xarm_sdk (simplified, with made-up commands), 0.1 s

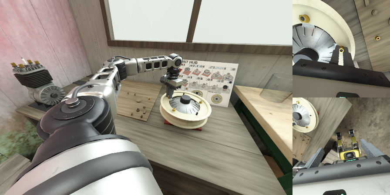R 340 25 488, 0 0 -100, 0 -100 0, 110. L 463 441 116, 0 0 -100, -4 100 0, 13. Base. Head 60 35. Camera 85 76 451, 42 71 -57, 86 -51 0
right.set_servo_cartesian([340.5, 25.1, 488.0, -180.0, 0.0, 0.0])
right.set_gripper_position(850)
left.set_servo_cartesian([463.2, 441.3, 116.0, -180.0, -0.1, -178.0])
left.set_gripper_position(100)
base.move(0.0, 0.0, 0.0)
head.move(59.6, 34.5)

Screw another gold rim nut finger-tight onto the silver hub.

right.set_servo_cartesian([340.5, 25.0, 488.0, -180.0, 0.0, 0.0])
left.set_gripper_position(178)
head.move(59.5, 34.5)
